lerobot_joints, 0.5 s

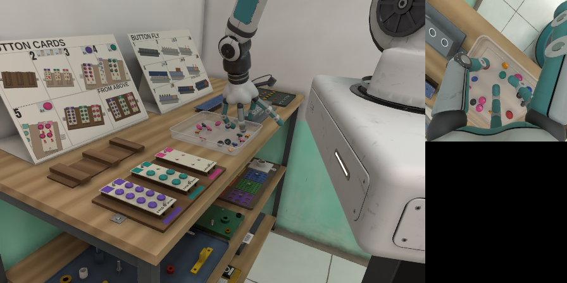R joints 61 47 103 -41 28 -80, 265 -524 53, -19 -27 -94, 54 77 -33, 51, tips 0 -34 147, 112 -36 129, 20 27 147, -20 28 147, -111 -36 131. Torso joints 780. Base. Camera 264 410 393, 9 -91 -41, -99 -13 8
{"j1.pos": 60.9, "j2.pos": 46.7, "j3.pos": 103.1, "j4.pos": -40.8, "j5.pos": 27.5, "j6.pos": -79.7, "grip.pos": 33, "thumb_x.pos": 0.0, "thumb_y.pos": -33.8, "thumb_z.pos": 146.6, "index_x.pos": 112.3, "index_y.pos": -36.2, "index_z.pos": 129.0, "middle_x.pos": 19.6, "middle_y.pos": 26.9, "middle_z.pos": 146.7, "ring_x.pos": -20.0, "ring_y.pos": 27.6, "ring_z.pos": 147.0, "little_x.pos": -111.2, "little_y.pos": -36.3, "little_z.pos": 130.7, "t1.pos": 780.0, "forward.pos": 0.0, "left.pos": 0.0, "turn_left.pos": 0.0}

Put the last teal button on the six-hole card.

{"j1.pos": 60.9, "j2.pos": 46.9, "j3.pos": 103.5, "j4.pos": -42.2, "j5.pos": 26.8, "j6.pos": -78.5, "grip.pos": 33, "thumb_x.pos": 0.0, "thumb_y.pos": -33.8, "thumb_z.pos": 146.8, "index_x.pos": 112.4, "index_y.pos": -36.2, "index_z.pos": 128.9, "middle_x.pos": 20.1, "middle_y.pos": 27.5, "middle_z.pos": 146.8, "ring_x.pos": -20.3, "ring_y.pos": 27.9, "ring_z.pos": 147.2, "little_x.pos": -113.0, "little_y.pos": -37.0, "little_z.pos": 128.4, "t1.pos": 780.0, "forward.pos": 0.0, "left.pos": 0.0, "turn_left.pos": 0.0}
